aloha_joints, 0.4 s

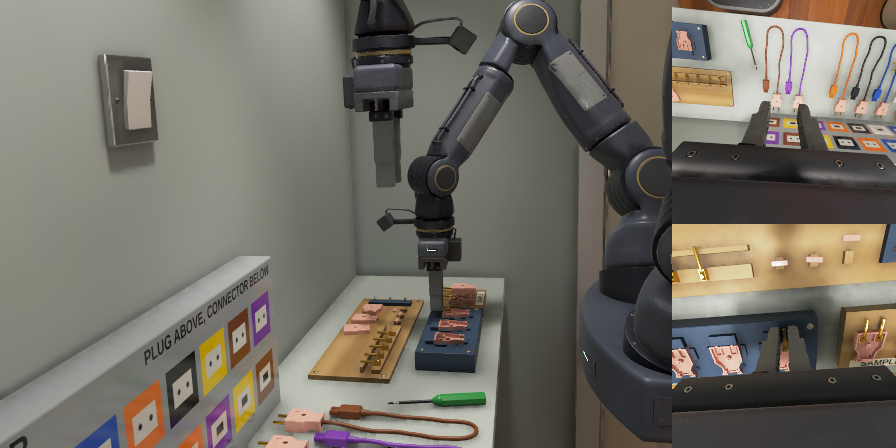R joints -8 36 4 114 -35 41 40, 411 -139 52, 0 0 -100, 1 -100 0, 9. L joints -15 7 -9 87 -19 88 7, 413 269 326, -1 0 -100, 0 100 0, 30. Torso joints 514. Base. Camera 269 1054 417, 25 -95 -18, -97 -25 -5
[-0.259, 0.129, -0.164, 1.524, -0.324, 1.532, 0.116, 0.27, -0.137, 0.622, 0.074, 1.983, -0.617, 0.713, 0.694, 0.08, 0.514, 0.000, 0.000, 0.000]

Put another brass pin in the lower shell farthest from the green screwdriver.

[-0.259, 0.130, -0.164, 1.523, -0.324, 1.532, 0.116, 0.27, -0.157, 0.614, 0.099, 1.925, -0.581, 0.786, 0.680, 0.08, 0.514, 0.000, 0.000, 0.000]
